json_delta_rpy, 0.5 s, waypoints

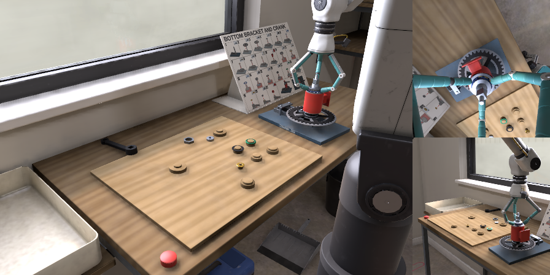R 158 -697 117, 1 1 -100, -5 100 1, 45, tips 0 -28 167, 25 15 167, -24 16 167. Base. Camera 72 459 532, 33 -82 -46, -93 -38 0

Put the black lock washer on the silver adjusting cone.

{"arm": {"position": {"x": -1.2, "y": -0.4, "z": 13.8}, "grip": 0.27, "thumb": {"thumb_x": 0.0, "thumb_y": -1.0, "thumb_z": 1.0}, "index": {"index_x": 1.0, "index_y": 0.0, "index_z": 1.0}, "middle": {"middle_x": -0.8, "middle_y": -1.1, "middle_z": 0.0}}, "base": {"forward": 0.4, "left": 0.0, "turn_left": 0.0}}
